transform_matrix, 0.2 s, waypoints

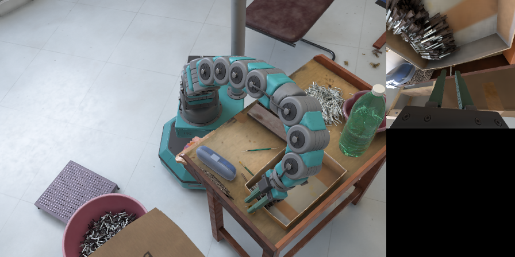R 569 214 52, 15 -53 -84, 96 27 0, 22. Camera 1042 189 1134, -56 -13 -82, -11 99 -9
matrix: -0.226 0.962 0.151 0.569 0.805 0.272 -0.527 0.214 -0.548 0.002 -0.836 0.052; gripper: 0.022

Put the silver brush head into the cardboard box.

matrix: -0.226 0.962 0.151 0.568 0.806 0.272 -0.527 0.218 -0.548 0.003 -0.837 0.059
